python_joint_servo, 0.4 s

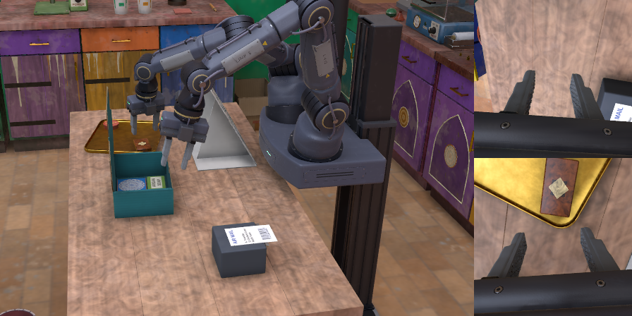R joints -51 78 -75 86 48 58 50, 542 -147 97, 6 -19 -98, -95 -32 0, 62. L joints 8 18 -8 96 -17 47 -98, 497 359 220, 26 0 -97, -97 -1 -26, 40. Torso joints 537. Base. Camera 634 1784 923, -18 -88 -44, -98 19 2
right.servo_j([-0.894, 1.362, -1.303, 1.499, 0.838, 1.021, 0.880])
right.gripper.move(0.062)
left.servo_j([0.143, 0.317, -0.132, 1.681, -0.302, 0.814, -1.703])
left.gripper.move(0.040)
torso.move(0.537)
base.move(0.000, 0.000, 0.000)

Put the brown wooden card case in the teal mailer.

right.servo_j([-0.777, 1.409, -1.320, 1.473, 0.879, 1.017, 1.017])
left.servo_j([0.144, 0.315, -0.132, 1.681, -0.301, 0.815, -1.704])
